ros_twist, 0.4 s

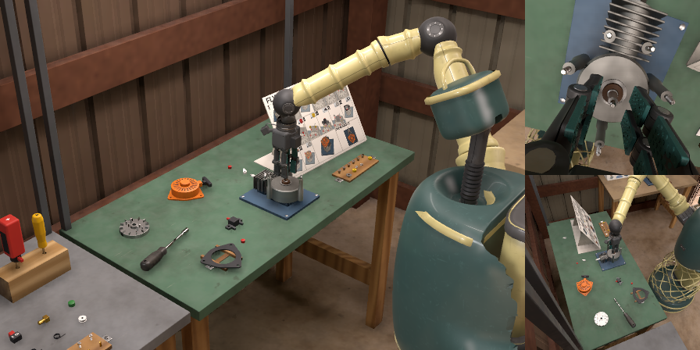R 729 -154 124, 0 0 -100, 1 -100 0, 34. Base. Camera -521 1447 1279, 56 -66 -50, -76 -65 0

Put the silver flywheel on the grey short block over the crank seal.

twist: {linear: {x: 0.000, y: -0.001, z: 0.144}, angular: {x: 0.00, y: 0.00, z: 0.00}}
gripper: {position: 0.034}
cmd_vel: {linear: {x: 0.000, y: 0.000}, angular: {z: 0.000}}
